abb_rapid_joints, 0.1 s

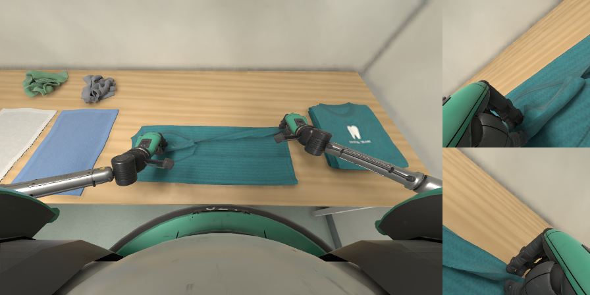R joints 18 66 -51 114 -5 -43 78, 477 -266 838, 31 0 -95, 95 0 31, 10, tips 15 33 124, 21 57 127, 3 60 127, -13 60 123, -30 61 111. L joints 30 76 -76 131 -15 -55 95, 382 231 843, 28 0 -96, -96 0 -28, 8, tips 15 -35 125, 21 -58 128, 3 -60 127, -13 -59 123, -30 -60 111. Torso joints 318. Base. Head 0 57. Camera 92 0 1357, 49 0 -87, 0 -100 0
T_ROB_R: MoveAbsJ [18.5,65.6,-50.8,114.2,-4.7,-42.9,78.4], vmax, fine, tool0;
T_ROB_R: g_MoveTo 10.3;
T_ROB_R: Set_thumb [14.7,32.9,124.4];
T_ROB_R: Set_index [21.4,56.5,127.3];
T_ROB_R: Set_middle [3.3,59.9,126.9];
T_ROB_R: Set_ring [-13.4,60.1,123.1];
T_ROB_R: Set_little [-30.1,61.1,111.4];
T_ROB_L: MoveAbsJ [30.1,75.5,-76.0,130.8,-15.3,-55.1,95.4], vmax, fine, tool0;
T_ROB_L: g_MoveTo 8.4;
T_ROB_L: Set_thumb [14.8,-35.2,125.1];
T_ROB_L: Set_index [21.1,-57.7,127.6];
T_ROB_L: Set_middle [3.5,-59.6,126.5];
T_ROB_L: Set_ring [-13.5,-59.0,122.8];
T_ROB_L: Set_little [-30.4,-60.1,111.3];
Set_torso [318.3];
Set_base [0.0,0.0,0.0];
Set_head [0.1,57.3];

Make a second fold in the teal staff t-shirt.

T_ROB_R: MoveAbsJ [23.3,65.7,-52.6,113.5,7.3,-44.9,70.4], vmax, fine, tool0;
T_ROB_R: g_MoveTo 52.4;
T_ROB_R: Set_thumb [14.9,12.0,125.1];
T_ROB_R: Set_index [21.4,80.9,125.8];
T_ROB_R: Set_middle [3.8,78.4,126.2];
T_ROB_R: Set_ring [-12.4,82.1,122.1];
T_ROB_R: Set_little [-28.1,80.1,110.4];
T_ROB_L: MoveAbsJ [32.6,75.5,-75.1,130.8,-5.8,-54.7,89.7], vmax, fine, tool0;
T_ROB_L: g_MoveTo 51.1;
T_ROB_L: Set_thumb [15.2,-11.8,124.3];
T_ROB_L: Set_index [21.1,-79.4,125.9];
T_ROB_L: Set_middle [4.5,-75.6,125.5];
T_ROB_L: Set_ring [-12.5,-78.0,121.8];
T_ROB_L: Set_little [-27.9,-82.1,109.8];
Set_base [-0.2,0.0,0.0];
